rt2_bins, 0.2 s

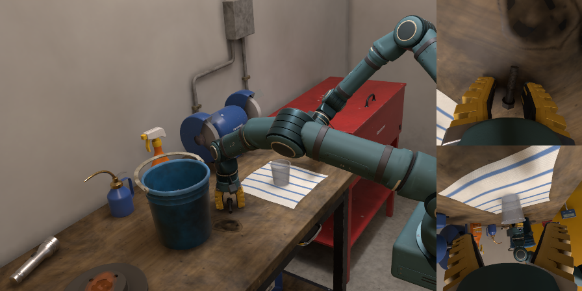R 604 -169 112, 27 76 -59, -94 33 0, 81. L 697 140 13, 0 0 -100, 78 63 0, 40. Camera -59 1040 758, 60 -69 -41, -78 -61 -11

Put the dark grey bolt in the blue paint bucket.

0 128 128 128 128 128 128 19 128 128 128 128 128 128 168
